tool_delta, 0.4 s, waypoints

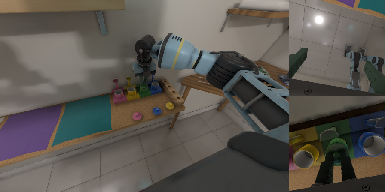R -5 349 449, -5 99 10, 94 1 33, 15. L -401 203 -10, 0 100 0, 94 0 35, 110. Base. Head -20 46. Camera 442, 0 72 70, 100 0 0

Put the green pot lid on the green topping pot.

R499500509500500500486 B500500500
